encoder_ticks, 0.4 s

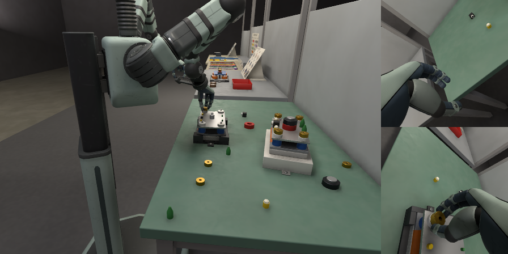R joints 126 7 64 137 55 26 7, 359 8 940, -1 1 -100, 88 47 0, 20, tips 11 24 104, 20 56 106, 4 56 105, -8 35 48. L joints 163 16 -55 127 -43 -14 -59, 374 389 1015, 0 -1 -100, -94 34 -1, 37, tips 12 -15 105, 20 -64 105, 5 -64 105, -8 -34 55. Torso joints 723. Base. Camera -75 -910 1248, 35 86 -37, 93 -37 1
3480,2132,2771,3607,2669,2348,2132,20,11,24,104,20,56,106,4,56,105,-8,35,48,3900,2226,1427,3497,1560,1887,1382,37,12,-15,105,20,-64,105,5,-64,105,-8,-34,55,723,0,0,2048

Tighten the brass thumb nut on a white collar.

3477,2133,2775,3609,2680,2350,2132,23,11,20,104,20,59,106,4,59,105,-8,35,48,3901,2222,1430,3499,1561,1888,1385,37,12,-14,105,20,-64,105,5,-64,105,-8,-34,54,723,0,0,2048
